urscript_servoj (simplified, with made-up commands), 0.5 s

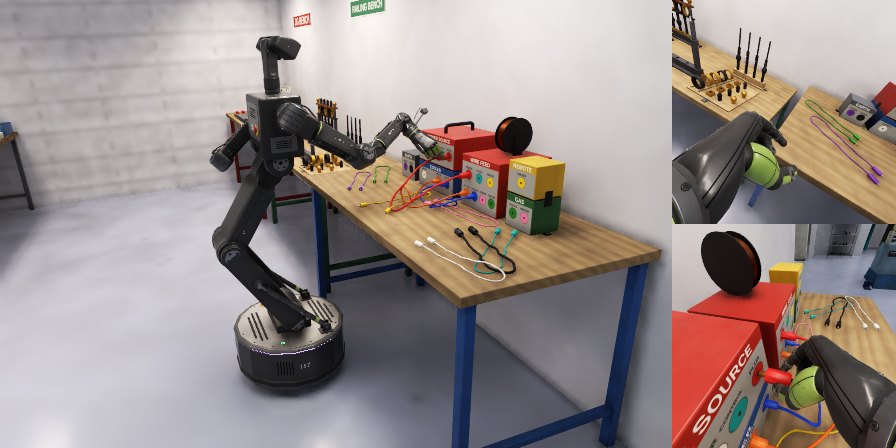R joints 54 3 -32 66 -22 -100 120, 677 -201 985, 60 -3 -80, -4 -100 0, 7, tips 15 32 124, 15 63 125, 7 45 62, -10 42 56, -22 42 51. L joints -46 5 79 125 102 -73 10, 164 443 969, 54 -61 -58, -75 -67 0, 19, tips 14 -23 124, 15 -71 125, 6 -43 74, -10 -40 66, -21 -39 59. Torso joints 449. Base. Camera -430 -1994 1457, 31 89 -34, 94 -34 -5
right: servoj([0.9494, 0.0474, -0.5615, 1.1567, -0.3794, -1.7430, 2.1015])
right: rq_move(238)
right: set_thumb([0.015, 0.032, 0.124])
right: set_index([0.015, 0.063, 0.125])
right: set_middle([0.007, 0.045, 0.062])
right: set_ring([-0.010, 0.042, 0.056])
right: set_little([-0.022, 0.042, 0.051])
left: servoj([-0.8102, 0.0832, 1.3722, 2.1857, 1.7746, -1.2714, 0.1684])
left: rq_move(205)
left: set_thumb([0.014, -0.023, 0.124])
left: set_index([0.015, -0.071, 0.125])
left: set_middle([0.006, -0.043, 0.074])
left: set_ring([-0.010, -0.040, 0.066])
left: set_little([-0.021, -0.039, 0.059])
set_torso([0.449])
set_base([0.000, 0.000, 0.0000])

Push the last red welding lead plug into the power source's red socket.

right: servoj([0.9615, 0.0410, -0.5590, 1.1269, -0.3785, -1.7281, 2.1046])
right: rq_move(255)
right: set_thumb([0.020, 0.070, 0.105])
right: set_index([0.023, 0.025, 0.105])
right: set_ring([-0.010, 0.042, 0.057])
left: set_index([0.014, -0.071, 0.125])
left: set_little([-0.021, -0.039, 0.060])
set_base([0.000, 0.000, 0.0002])
